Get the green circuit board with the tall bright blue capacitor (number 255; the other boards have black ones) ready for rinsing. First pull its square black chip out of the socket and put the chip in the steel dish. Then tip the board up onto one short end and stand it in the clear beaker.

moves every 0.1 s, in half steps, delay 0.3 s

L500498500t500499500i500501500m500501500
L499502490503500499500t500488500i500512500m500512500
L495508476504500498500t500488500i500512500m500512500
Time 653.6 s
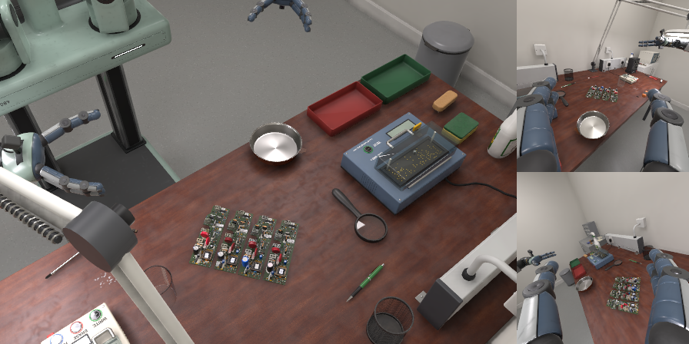C552 R426668392598507517515529405126t500425646i512574647m488574647e359666405 L516688522488507401401494512126t500575645i512426647m488426647e499683577

L491518448510500494500t500490500i500511500m500511500
L486528422517498491500t500493500i500511500m500511500
R498498499 L479538397522498490500t500494500i500511500m500511500
L478544385525498489500t500494500i500511500m500511500
L475548376526496487500t500494500i500511500m500511500
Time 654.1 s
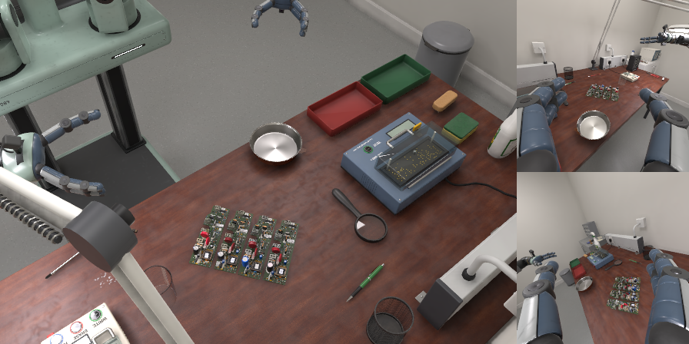C552 R426668392598507517515529405126t500425646i512574647m488574647e359666405 L515691515488512401401496512102t500561646i512441647m488441647e498683571

L477548373527496486500t500493500i500511500m500511500
L476548372527496486500t500492500i500511500m500511500
L476548372529498487500t500491500i500512500m500512500
L476548372529498487500t500491500i500512500m500512500
L476548372527496486500t500491500i500512500m500512500
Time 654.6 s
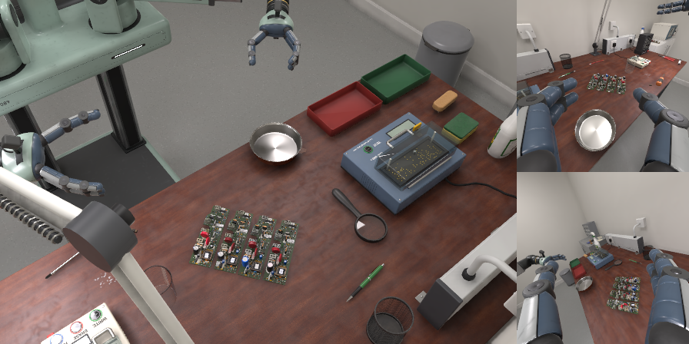C552 R426668392598507517515529405126t500425646i512574647m488574647e359666405 L511702489492531405401503510075t500551646i512459647m488459647e491682549

L476548372527496486500t500491500i500513500m500513500
L476548372526496487500t500489499i500506499m500506499
L476548372526498487500t500488499i500506499m500506499
L476548372526498487500t500488500i500503500m500503500
L476548372527498486500t500499500i500501500m500501500
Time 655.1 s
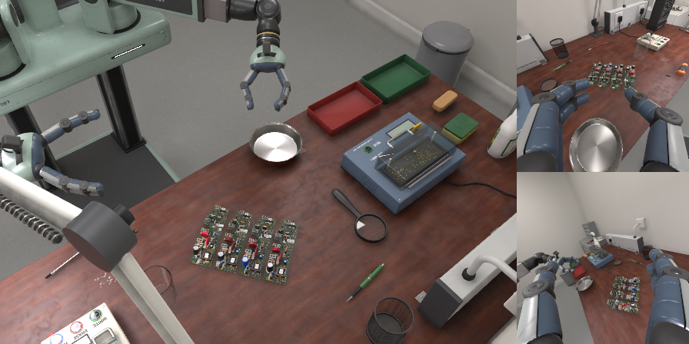C552 R426668392598507517515529405126t500425646i512574647m488574647e359666405 L506713462497550413401511509044t500537646i512476647m488476647e484682524

L476548372527496486500t500491498i500509498m500509498
L476548372527496486500t500495500i500501500m500501500
L476548372526496487500t500489497i500507498m500507498
L476548372526498487500t500499501i500497501m500497501
L474550371526498487500
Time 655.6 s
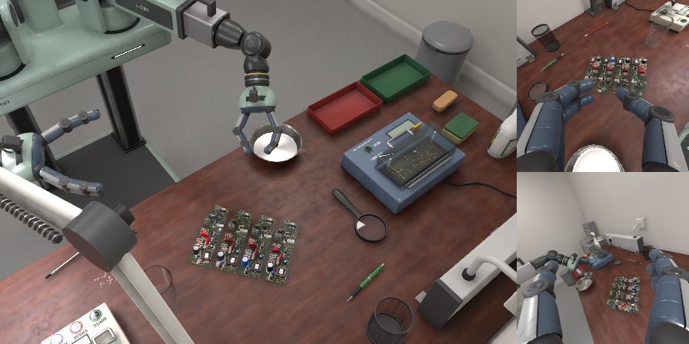C552 R426668392598507517515529405126t500425646i512574647m488574647e359666405 L501724435504566425402518510024t500524645i512482646m488482646e478683496

L474550371527498486500
L476550372527498486500
L478550380523498488500
L480550393521498489500
L483550411514498492500
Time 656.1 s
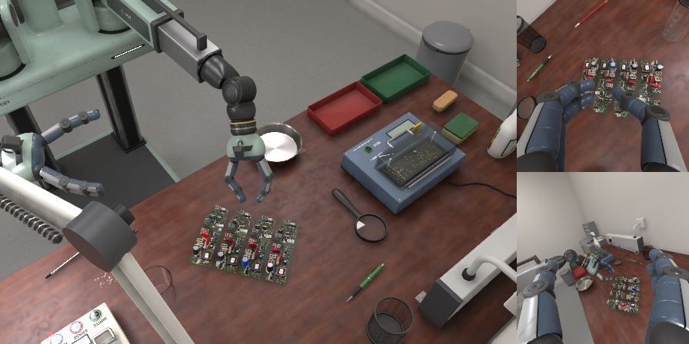C552 R426668392598507517515529405126t500425646i512574647m488574647e359666405 L496735408512579440404525513026t500522646i512480646m488480646e473686465

L487548432509498496500
L492548451
L494546464
L495540474
L495530481
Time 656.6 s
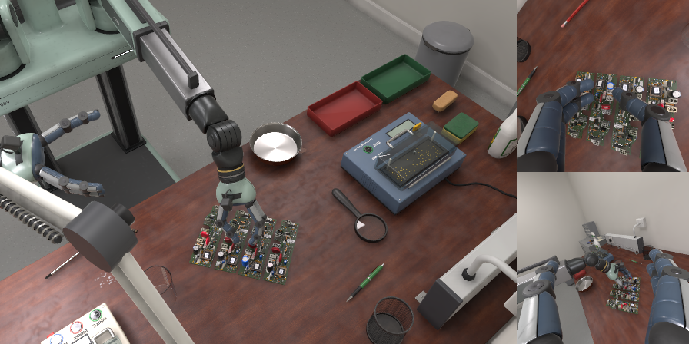C552 R426668391598507517515529405126t500425646i512574647m488574647e359666405 L493746390517584448405528515026t500522646i512479647m488479647e469693443

L497518489
hold
hold
hold
L500498500
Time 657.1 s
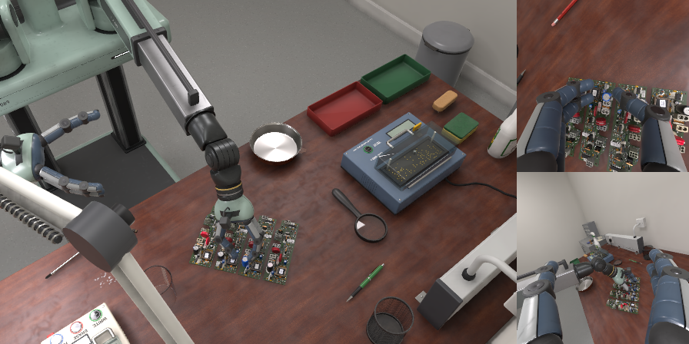C552 R426668391598507517515529405126t500425646i512574647m488574647e359666405 L492753386517584448405528514026t500522646i512479647m488479647e469698439

hold
hold
L500496500
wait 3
L502502501t500499500
L501508503501500498500
L502518504
L502524504
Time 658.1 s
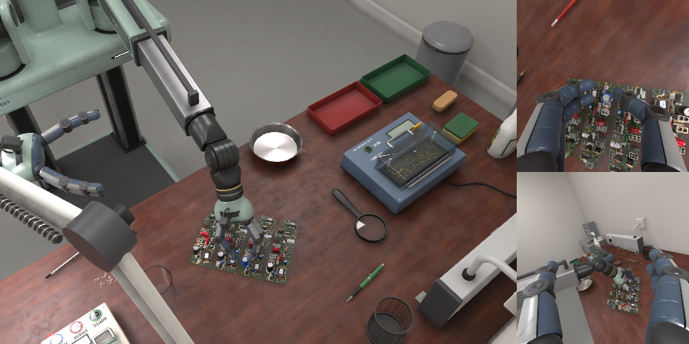C552 R426668391598507517515529405126t500425646i512574647m488574647e359666405 L492753386517584448405528514026t500522646i512479647m488479647e469698439

L504530505500502500500
L504532505
L504530505
L501524503
L501518503
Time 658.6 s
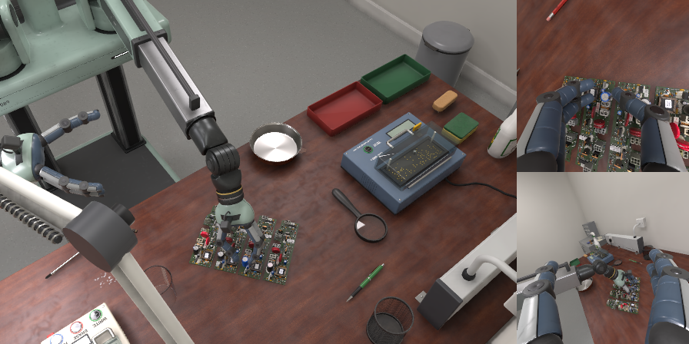C552 R426668391598507517515529405126t500425646i512574647m488574647e359666405 L493758387517584449405529515025t500521646i512479647m488479647e469702439

L499512502
hold
Lt500503501
hold
Lt500497501i500505500m500505500
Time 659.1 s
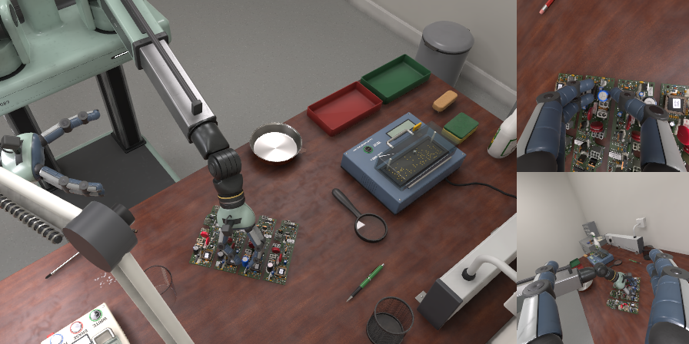C552 R426668392598507517515529405126t500425646i512574647m488574647e359666405 L493762387517584448405529515022t500519645i512479647m488479647e470705440

hold
Lt500497501i500505500m500505500
Lt500496500i500505500m500505500
Lt500495500i500505500m500505500
Lt500499500i500505500m500501500
Lt500501500i500505500
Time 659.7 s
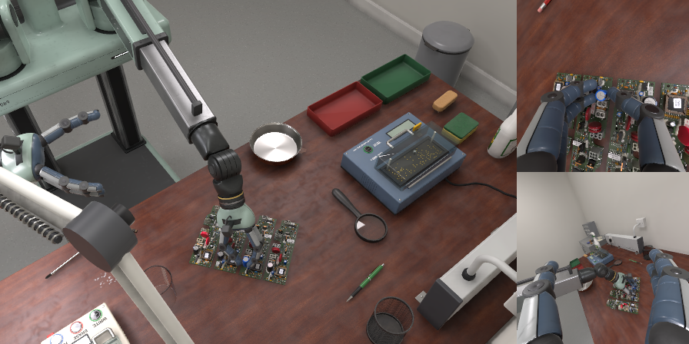C552 R426668391598507517515529405126t500425646i512574647m488574647e359666405 L493762387517584449405529515012t500514646i512485647m488485647e469706440

Li500505500m500500499
Li500505500
Li500503500
Lt500486494i500509495m500510496
Lt500474486i500518490m500520492
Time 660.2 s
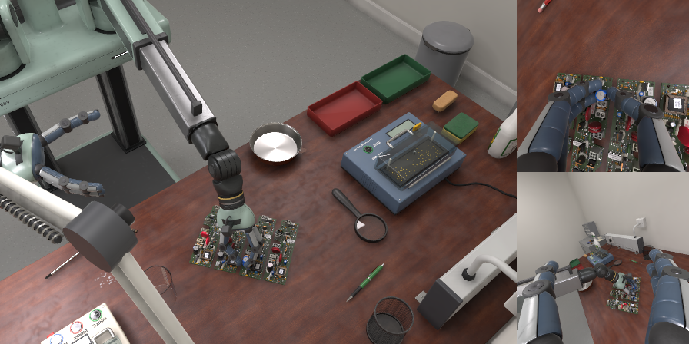C552 R426668391598507517515529405126t500425646i512574647m488574647e359666405 L493762387517584449405529515009t500515646i512491647m488485647e469706440

Lt500466478i500526484m500526487
Lt500470480i500517490m500528486
Lt500472482i500512492
Lt500475485i500510495m500528487
Lt500480489i500506497m500524489
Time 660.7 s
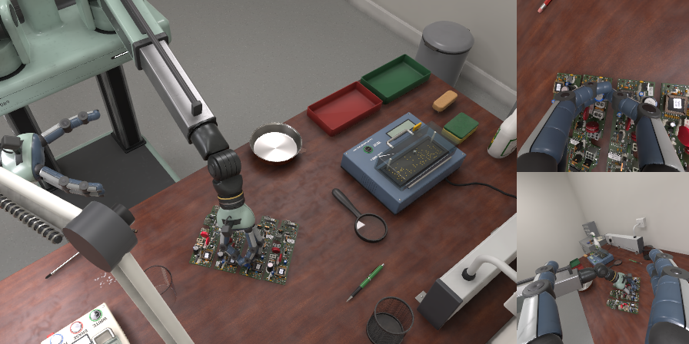C552 R426668391598507517515529405126t500425646i512574647m488574647e359666405 L493762387517584449406529515000t500509643i512505640m488485646e469706440

Lt500481490i500504498m500522490
hold
hold
hold
hold
L500492500
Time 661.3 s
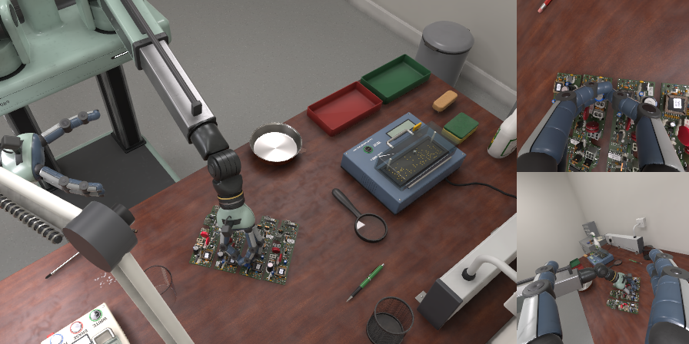C552 R426668392598507517515529405126t500425646i512574647m488574647e359666405 L493762387517584449406529515000t500510644i512505641m488485646e469706440

L500482500
L500466500
L500452500
L495440504
L485432510t500479489i500507496m500525488
L468432518t500477487i500509495m500527487
L452438530501502498500t500474484i500511493m500530485
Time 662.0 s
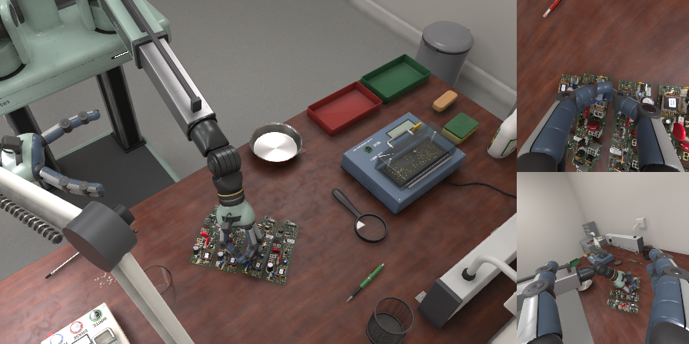C552 R426668391598507517515529405126t500425646i512574647m488574647e359666405 L493757387517584449405529515000t500509644i512504641m488485646e469700440

L433452542501506498500t500473483i500512492m500531483
L416470552500508500500
L403484559500512500500i500512493m500532483
L395494564500512500500
L393498567500514500500
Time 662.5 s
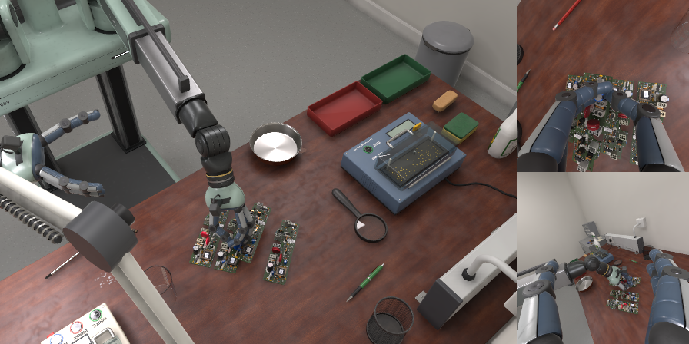C552 R426668391598507517515529405126t500425646i512574647m488574647e359666405 L484745393517584448406529517000t500509644i512505640m488485646e460690447

L391500566500514500500
L394502565500514500500
L397508560500512500500
L412518555502510501500
L428530543
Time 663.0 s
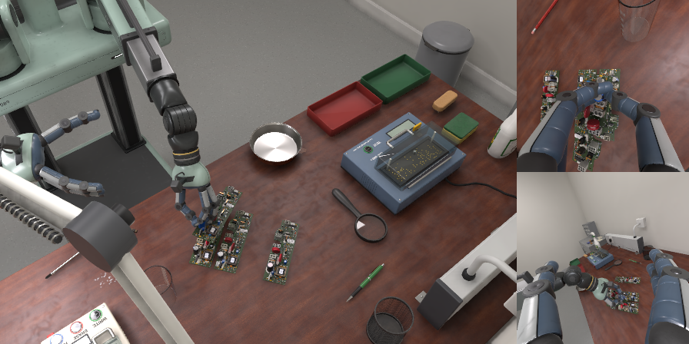C552 R426668391598507517515529405126t500425646i512574647m488574647e359666405 L462744406512584447408530525000t500509644i512505641m488485647e442690463

L451542532502504501500
L470548519t500474484m500533482
L485550510
L494546503
L497540501
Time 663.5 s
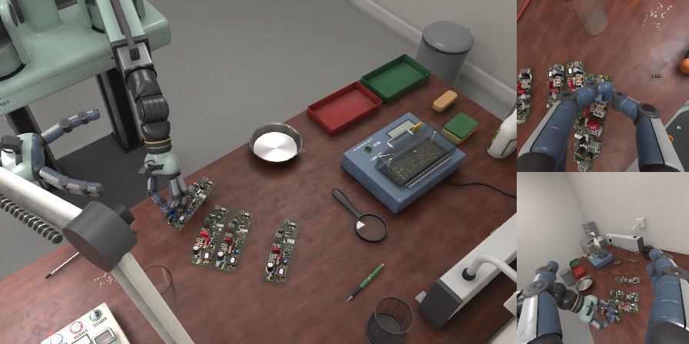C552 R426668392598507517515529405126t500425646i512574647m488574647e359666405 L446749416509584446409529531000t500509644i512505641m488485647e431695472

L499534502
L499528502
L502524501
L502520501
L502514501
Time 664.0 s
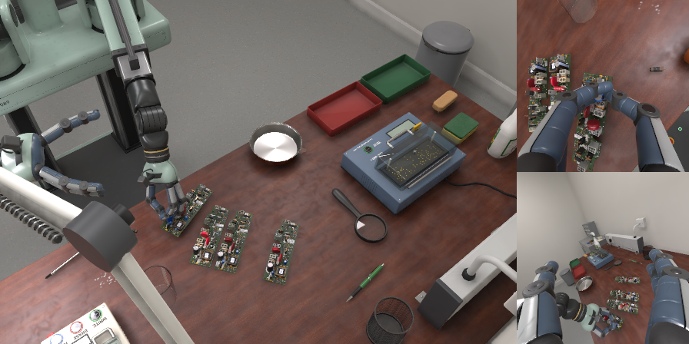C552 R426668392598507517515529405126t500425646i512574647m488574647e359666405 L444759416509584446410529531000t500509644i512505641m488485646e430702472

hold
Lt500474485
hold
L500500500
hold
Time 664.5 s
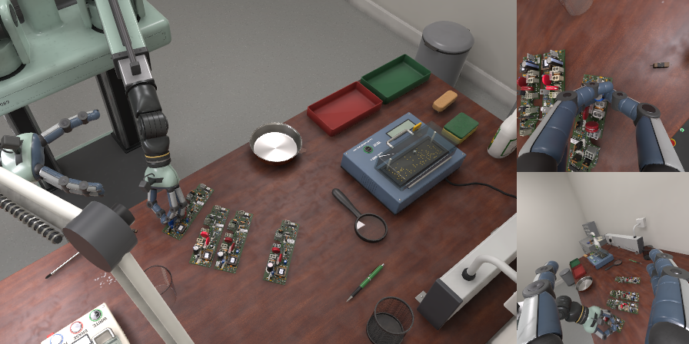C552 R426668392598507517515529405126t500425646i512574647m488574647e359666405 L444762416509584446410529531000t500509644i512506640m488485646e430704472

L500500500
R503502499501500503500t500511500i500488500m500488500 Lt500486493i500506496m500518492
R504510500499502509500t500512500 Lt500501500i500501500m500501500
R509526501499504518500t500511499i500490499m500490499 Lt500502500i500498500m500498500
R513542501498508527500t500507499i500490499m500490499 Lt500503500i500496500m500496500
R518556501498510536500t500506500i500489500m500489500 Lt500507500i500483503m500492500
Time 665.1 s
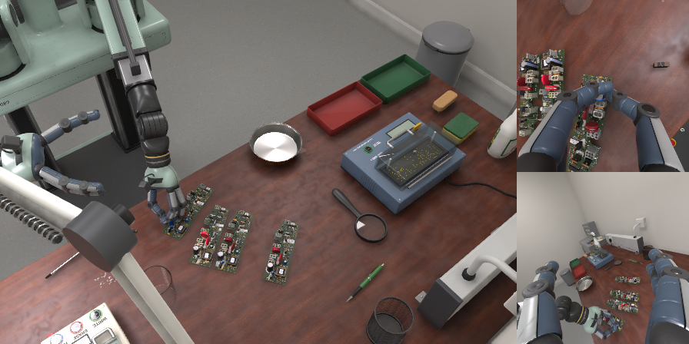C552 R426668391598508517514529405118t500431646i512566647m488566647e359666405 L444762416509584447410529531000t500510644i512506641m488485646e430704472

R521564501498512543500t500506500i500488500m500488500 Lt500508501i500480505m500491500
R521570501499514546500t500506500i500495500m500495500 Li500479505m500494500
R521572501498514547500t500507500i500496500m500496500 Li500484503m500499500
R521572501498514547500t500504500i500499500m500499500 L500494500t500502500i500493502m500505500
R521572501498512547500t500506501i500491500m500491500 L500488500i500498501
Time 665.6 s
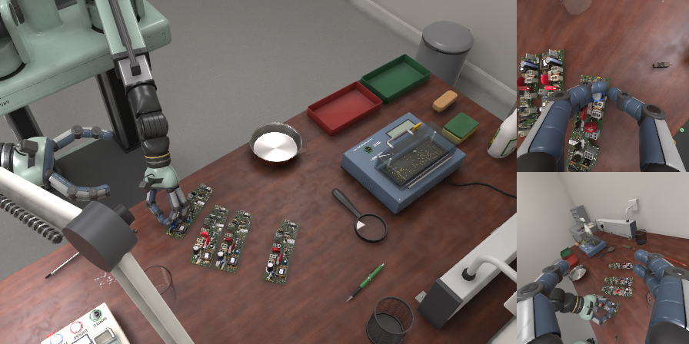C552 R429679391595530511502530405089t500444646i512550647m488550647e364664408 L444762416509584447410529531018t500518645i512490644m488476647e430704472

R522572502498512547500t500502500i500498500m500498500 L502478501497500501500
R523572500498512547500t500504500i500496500m500496500 L505468503496498502500
R523572500498514547500t500501499i500503500m500503500 L511466509493496508500
R523572500498514547500 L520470517489490514500
R523572500496514546500 L530480524483486520500t500495500i500505500m500505500
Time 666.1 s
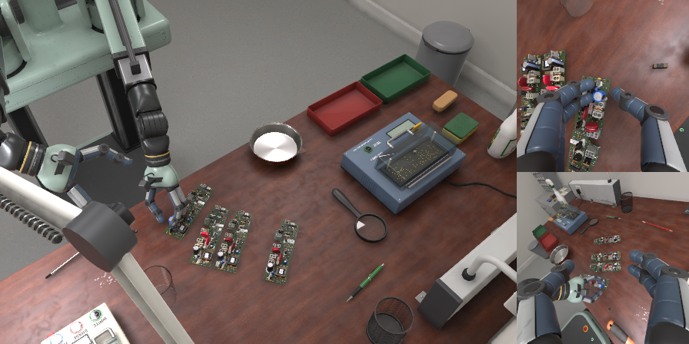C552 R433696391580560502483526405077t500451646i512545647m488545647e375663412 L444760416509584446409529531024t500521645i512480647m488479647e430702472

R525572501496512546500i500501500m500501500 L537490531478482526500
R525574501498512547500 L541496536474480529500i500505500m500505500
R525574501498512547500 L543498537473478530500t500495500i500505500m500505500
R523574500499514546500 L543498537472478532500t500499500i500501500m500501500
R522572502498512543500 L543498537474478531500t500492497i500507498m500507498
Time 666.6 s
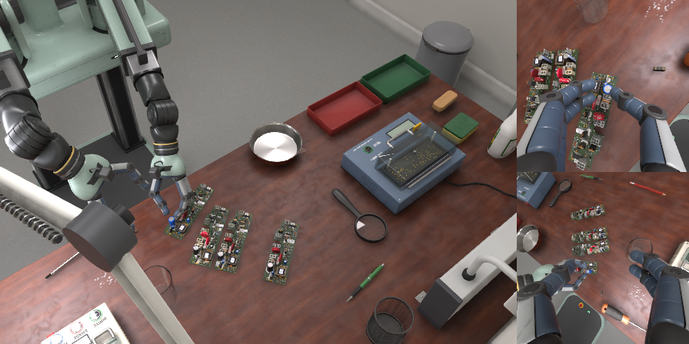C552 R438712391555583494467516407078t500452645i512547647m488547647e392665415 L449756420503578438404520520016t500517645i512484647m488484647e437702481

R522570506498510536500 L539502532477480528500t500498500i500502500m500503500
R519566511498508527500 L533508527480484523500t500493497i500506498m500506498
R515562518 L522514518485488517500t500503501i500499500m500499500
R515560523499502509500 L512514512t500495498i500505498m500505498
R514558524 L506512506t500504502i500498501m500498501
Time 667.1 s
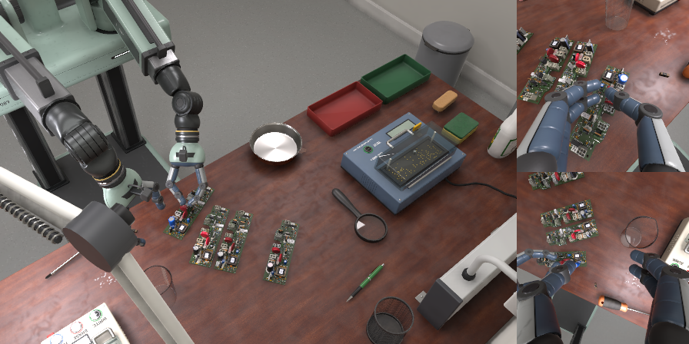C552 R442728391527596490456503410078t500452645i512547647m488547647e410672416 L458756427498565424400500503004t500511644i512489646m488490646e446708493

R513556526 Lt500497500i500502500m500502500
R513556526 Lt500503502i500497502m500497502
R513554526 Li500498501m500498501
R513554526
R512552523
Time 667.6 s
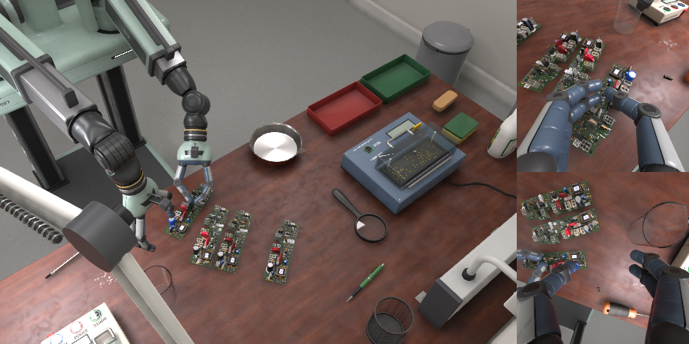C552 R445741396521597489455500411078t500452645i512547647m488547647e415682421 L460758429497561421400494499001t500509644i512491646m488491646e447711495

R510546522
R507534516
R505522512
hold
hold
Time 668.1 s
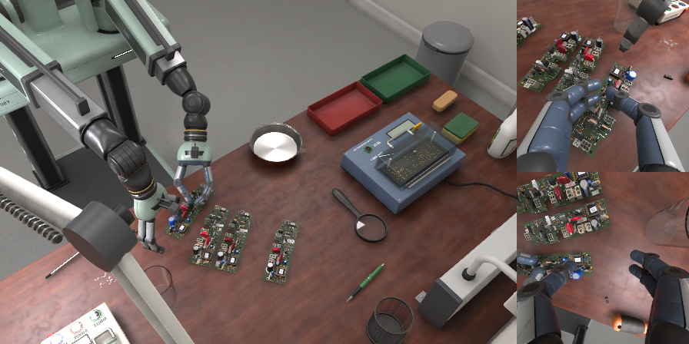C552 R447752401521597489455500411078t500452645i512547647m488547647e416691425 L460758429497561421400494499005t500512645i512489647m488489647e447711495

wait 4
R500496500
hold
hold
hold
L500502500
